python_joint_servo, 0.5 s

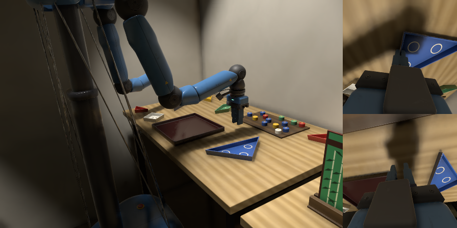R joints 6 11 95 0 -106 -6, 500 -262 58, 0 0 -100, 0 -100 0, 22. L joints 20 1 101 4 -96 56, 440 333 22, 11 -3 -99, 96 -25 11, 3. Torso joints 716. Base. Camera -211 -1086 485, 39 86 -33, 89 -44 -9
right.servo_j([0.107, 0.194, 1.652, -0.004, -1.843, -0.107])
right.gripper.move(0.022)
left.servo_j([0.354, 0.009, 1.761, 0.064, -1.680, 0.971])
left.gripper.move(0.003)
torso.move(0.716)
base.move(0.000, 0.000, 0.000)

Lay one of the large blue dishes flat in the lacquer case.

right.servo_j([0.241, 0.169, 1.704, 0.023, -1.882, -0.390])
left.servo_j([0.339, 0.001, 1.884, 0.073, -1.790, 0.947])
left.gripper.move(0.000)
